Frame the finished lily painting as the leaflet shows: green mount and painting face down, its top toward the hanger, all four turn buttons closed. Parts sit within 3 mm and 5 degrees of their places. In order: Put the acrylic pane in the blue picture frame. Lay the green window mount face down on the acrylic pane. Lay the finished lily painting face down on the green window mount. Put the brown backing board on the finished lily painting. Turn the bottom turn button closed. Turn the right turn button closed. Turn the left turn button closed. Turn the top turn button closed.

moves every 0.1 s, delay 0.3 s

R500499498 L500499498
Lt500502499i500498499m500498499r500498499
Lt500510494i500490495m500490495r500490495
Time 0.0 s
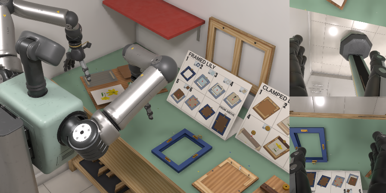C537 R494802623500600501427500568126t500425645i523574647m500574647r477574647e517706556 L419793681499600500573501432126t500576645i523426647m500426647r477426647e353692656

Lt500519487i500480489m500480489r500480489
Lt500523483i500476485m500476485r500476485
Lt500519484i500481486m500481486r500481486
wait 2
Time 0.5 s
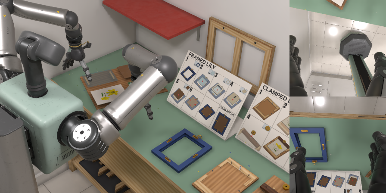C537 R494801623500600500427500568126t500425645i523574647m500574647r477574647e517706556 L419793681499600500573501432126t500587638i523412640m500412640r477412640e353692656

hold
Li500499499m500499499r500499499
Rt500498499i500503499m500503499r500503499
Rt500490494i500510495m500510495r500510495
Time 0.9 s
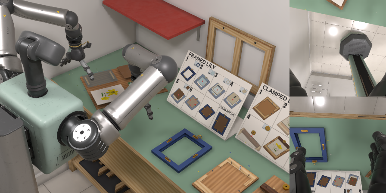C537 R494801623500600500427500568126t500425645i523574647m500574647r477574647e517706556 L419793681499600500573501432126t500601625i523399629m500399629r477399629e353692656

Rt500481487i500520489m500520489r500520489
Rt500477483i500523485m500523485r500523485
Rt500481484i500519486m500519486r500519486
hold
Rt500493494
hold
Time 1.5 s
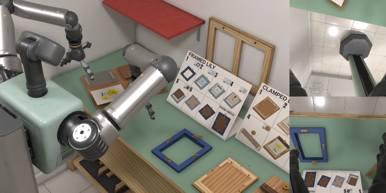C537 R494801623500600500427500568126t500410636i523591637m500591637r477591637e517706556 L419793681499600500573501432126t500602625i523399629m500399629r477399629e353692656

hold
R500497499 L500496499
R500490499e499492501 L500490499e503491501
R500482498e500483501 L500481498e503483501
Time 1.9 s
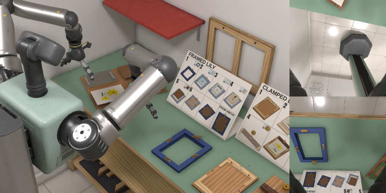C537 R494801623500600500427500568126t500398625i523601629m500601629r477601629e517706556 L419793681499600500573501432126t500602625i523399629m500399629r477399629e353692656

R500476498e500479501 L500475498e503478500
R500475498e499479501 L499474498e502478499
R500477499e499480501 L500477498e503479500
R500479499e499481502 L500479498e503480501
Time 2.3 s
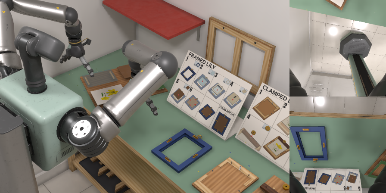C537 R494796623500600501427500568126t500397625i523601629m500601629r477601629e517701556 L419788681499600500573501432126t500602625i523399629m500399629r477399629e353688656

R500481498e500482502 L500481499e503481501
R500484498e500483502 L500483499e503482502
R500492498e500490503 Le504489503
hold
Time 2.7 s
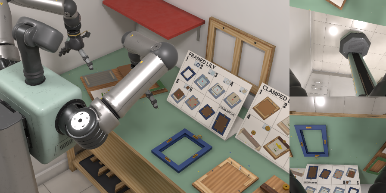C537 R494786623500600500427500568126t500397625i523601629m500601629r477601629e517692556 L419778681499600500573501432126t500602625i523399629m500399629r477399629e353678656

R500499499
L500498499
hold
hold
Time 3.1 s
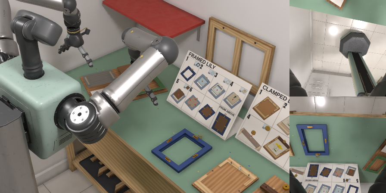C537 R494783623500600500427500568126t500397625i523601629m500601629r477601629e517687556 L419775681499600500573501432126t500602625i523399629m500399629r477399629e354673656

B503502494
B508507483
B515513469
R501501501 B522517456
